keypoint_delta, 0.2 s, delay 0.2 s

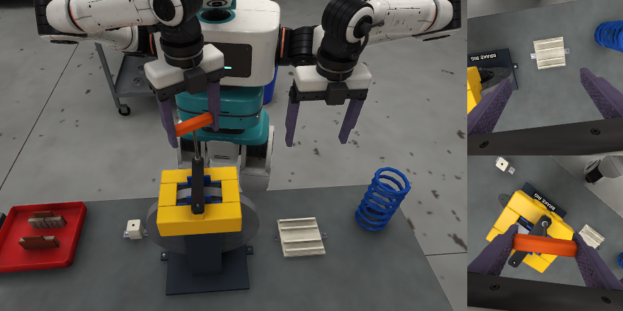R -81 438 480, 1 100 0, 84 0 54, 83. L 179 474 498, 0 100 0, 100 0 7, 108. Base. Camera 1641, 0 73 69, 100 0 0

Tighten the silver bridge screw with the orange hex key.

R500502500495500539505500460 L500500500 B500500500
